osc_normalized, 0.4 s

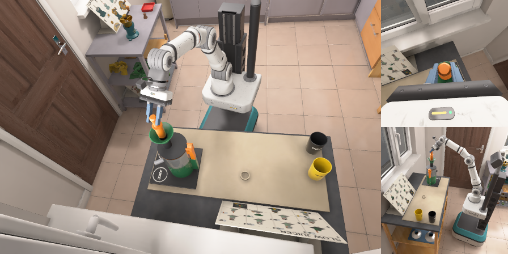R 710 -22 457, 66 -2 -75, -4 -100 -1, 29. Camera 1062 407 1153, -44 -34 -83, -39 91 -16

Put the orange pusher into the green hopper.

[0.001, 0.002, -0.040, 0.000, 0.000, 0.000, 1.00]
